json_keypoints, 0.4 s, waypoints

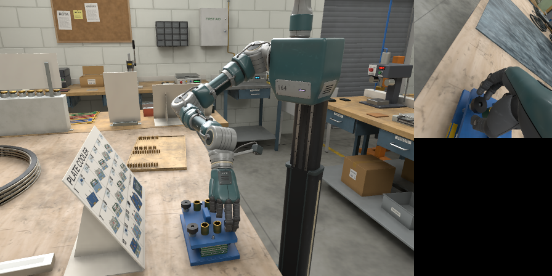R 528 97 86, 2 0 -100, 65 76 1, 36, tips 15 21 124, 24 72 126, 6 72 125, -10 41 60, -22 40 54. Base. Camera 1043 528 545, -67 -67 -32, -70 71 0
{"arm": {"points": [525.9, 97.8, 205.9, 510.0, 76.3, 85.6, 546.3, 118.6, 86.2], "thumb": [14.6, 21.2, 124.0], "index": [24.2, 72.0, 125.6], "middle": [5.8, 71.8, 125.2], "ring": [-10.0, 41.2, 60.4], "little": [-21.6, 39.8, 54.5]}, "base": [0.0, 0.0, 0.000]}

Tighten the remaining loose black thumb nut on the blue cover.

{"arm": {"points": [516.9, 84.7, 239.9, 501.1, 62.5, 119.7, 537.3, 105.4, 120.1], "thumb": [15.4, 21.1, 124.3], "index": [23.4, 72.1, 125.6], "middle": [5.8, 72.7, 125.6], "ring": [-10.0, 39.2, 64.4], "little": [-21.6, 38.8, 58.5]}, "base": [0.2, 0.0, -0.001]}
